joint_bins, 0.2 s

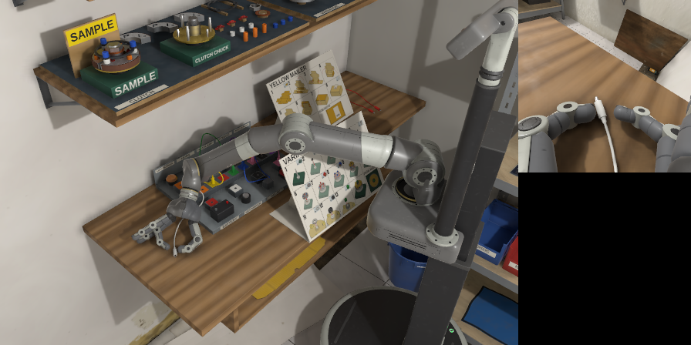R joints -23 73 -8 54 48 81 -65, 692 452 872, -17 80 -58, 93 32 17, 25, tips 0 -25 157, 30 125 157, 0 23 160, -30 122 160. Torso joints 770. Base. Camera -123 1311 2116, 39 -68 -63, -87 -49 -1

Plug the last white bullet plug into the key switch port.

128 128 128 128 128 128 128 26 128 132 128 128 128 128 128 124 128 128 128 128 128 128 128 128
